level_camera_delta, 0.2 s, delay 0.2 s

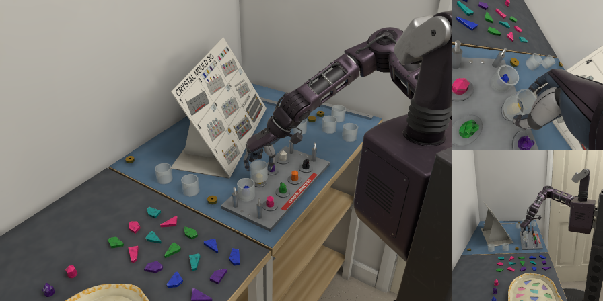R 50 691 915, 1 100 0, -100 1 1, 27, tips 12 13 105, 13 68 105, 5 38 52, -8 35 47, -18 35 43. Base. Camera 759, -3 57 82, 100 6 0

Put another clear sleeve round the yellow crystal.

R500519501500500500484t502510499i500491499m500500500r500501500l500500500 B500500500
